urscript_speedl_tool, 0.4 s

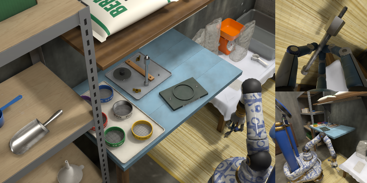R 580 1834 1363, -9 100 3, -67 -8 73, 7, tips 0 -17 145, 6 6 142, -5 7 141. Base. Camera 2091, 0 74 67, 100 0 0

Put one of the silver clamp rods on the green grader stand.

speedl(in_tool([-0.014, -0.088, -0.265, 0.06, -0.06, 0.13]), a=5)
rq_move(255)
set_thumb([0.000, 0.000, 0.000])
set_index([0.000, 0.000, 0.000])
set_middle([0.000, 0.000, 0.000])
set_base([0.000, 0.000, 0.000])
